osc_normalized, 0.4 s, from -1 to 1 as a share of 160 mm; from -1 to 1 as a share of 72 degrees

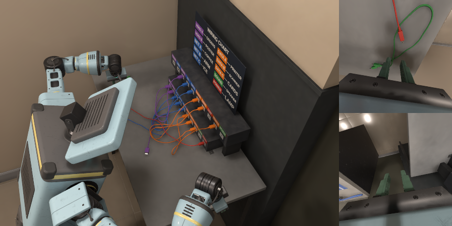R 534 -384 234, 35 0 -94, 1 100 1, 30. L 393 588 84, 4 26 -97, -99 12 -1, 26. Base. Camera 120 -849 1388, 27 62 -74, 92 -38 1

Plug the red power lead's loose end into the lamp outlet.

[0.000, 0.000, 0.000, 0.000, 0.000, 0.000, 0.45, 0.008, -0.153, -0.002, 0.053, 0.012, 0.413, 0.52, 0.000, 0.000, 0.000]
